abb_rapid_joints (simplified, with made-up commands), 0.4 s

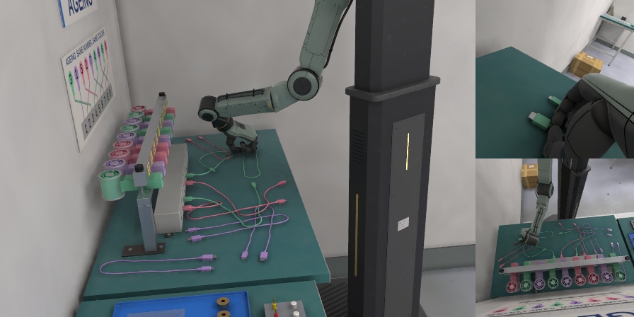R joints -41 11 69 -32 -106 155, 458 147 -4, 28 -10 -95, -34 -94 0, 0, tips 23 46 127, 25 65 130, 8 53 88, -13 48 79. Torso joints 779. Base. Camera -1086 1090 713, 80 -47 -38, -53 -84 -7
MoveAbsJ [-40.9,11.2,69.5,-31.6,-106.1,154.6], v10, fine, tool0;
g_MoveTo 0.0;
Set_thumb [22.8,45.5,127.5];
Set_index [25.4,65.1,129.8];
Set_middle [8.2,52.6,88.2];
Set_ring [-13.4,48.2,79.0];
Set_torso [778.7];
Set_base [0.0,0.0,0.0];

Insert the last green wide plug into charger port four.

MoveAbsJ [-40.9,10.8,71.0,-31.9,-107.1,154.0], v20, fine, tool0;
Set_thumb [22.5,49.5,126.3];
Set_index [25.4,62.1,128.8];
Set_middle [8.2,52.6,82.3];
Set_ring [-13.4,48.2,73.1];
Set_base [0.1,0.0,0.0];
